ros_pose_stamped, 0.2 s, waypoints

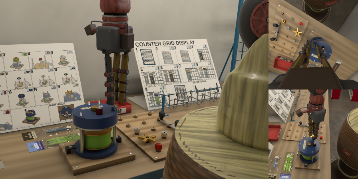R 383 -138 172, 1 0 -100, 16 99 0, 23. Camera 84 472 385, 36 -89 -28, -93 -38 2
pose: {position: {x: 0.3826, y: -0.1379, z: 0.1722}, orientation: {x: 0.080, y: 0.997, z: -0.001, w: 0.003}}
gripper: {position: 0.0228}

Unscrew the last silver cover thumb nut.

pose: {position: {x: 0.3813, y: -0.1373, z: 0.1634}, orientation: {x: 0.080, y: 0.997, z: -0.001, w: 0.003}}
